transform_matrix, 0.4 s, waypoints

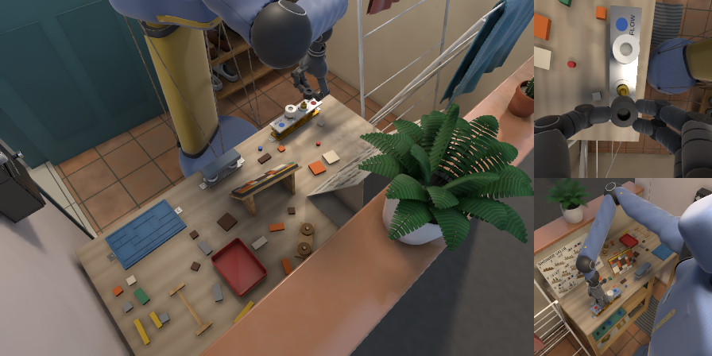R 527 -151 130, -3 1 -100, -89 46 3, 31, tips 0 -28 158, 15 26 160, -15 25 160. Base. Camera 721 -1112 1009, -19 51 -84, 93 36 1
matrix: -0.461 -0.887 -0.028 0.527 -0.887 0.461 0.011 -0.151 0.003 0.030 -1.000 0.130; gripper: 0.031; thumb: 0.000 -0.028 0.158; index: 0.015 0.026 0.160; middle: -0.015 0.025 0.160
base: 0.000 0.000 0.000

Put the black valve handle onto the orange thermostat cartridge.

matrix: -0.454 -0.891 -0.029 0.524 -0.891 0.453 0.011 -0.157 0.003 0.031 -1.000 0.127; gripper: 0.017; thumb: 0.000 -0.014 0.151; index: 0.015 0.011 0.154; middle: -0.015 0.011 0.154
